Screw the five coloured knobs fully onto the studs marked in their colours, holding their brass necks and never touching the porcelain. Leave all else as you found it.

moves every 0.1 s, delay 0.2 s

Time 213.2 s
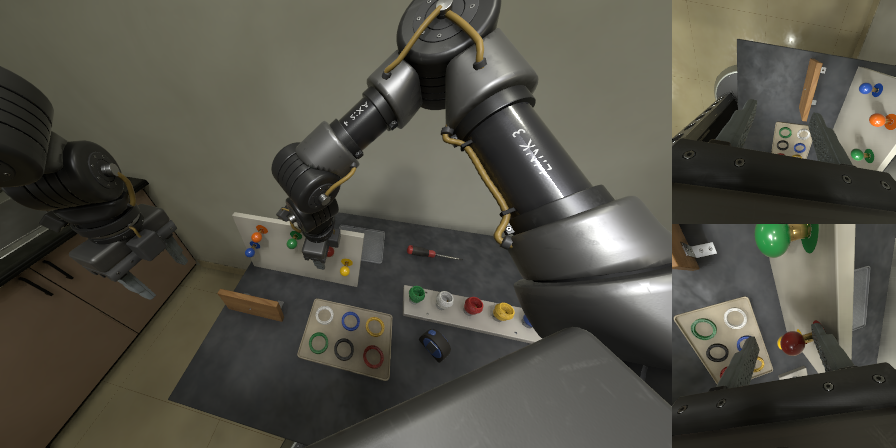C544 R493617342506596526521473594065e533510335 L422590307500600500530500595064e376504269 E481545

R511500498
R504497499e504494498
R492496502
R483498503
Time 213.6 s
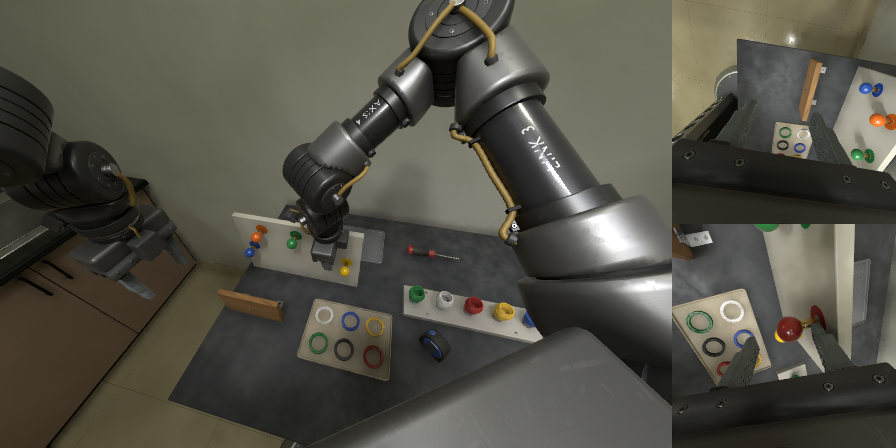C545 R497617341506596526521473594064e536509336 L421590307500600500530500595064e376504269 E481545

R485503502
R495507501
R505506500
R512504498
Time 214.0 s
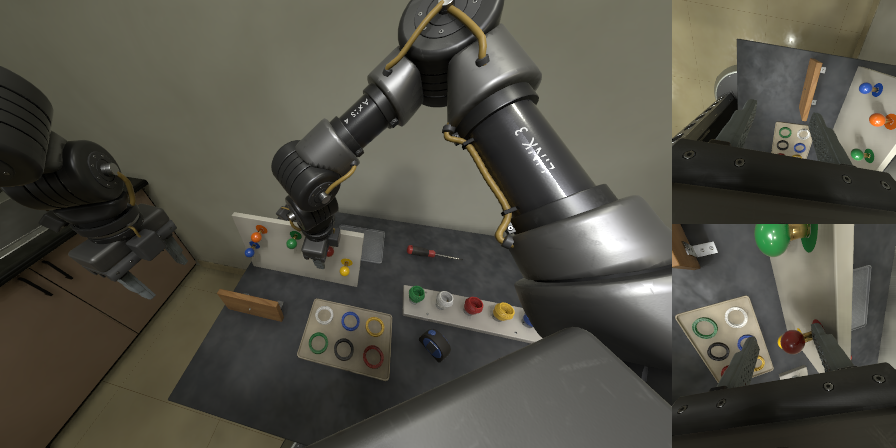C545 R492617342506597525521474594064e533509335 L422590307500600500530500595064e376504269 E481545

R516504497
R514504497
R510500498
R504497500
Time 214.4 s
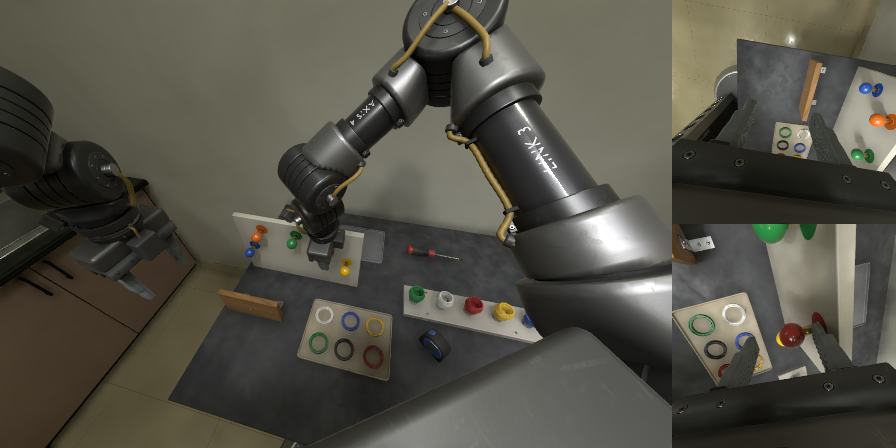C545 R495617341505596527521473594064e534509335 L422590307500600500530500595064e376504269 E481545

R493496502
R484498503
R485503502
R494507501
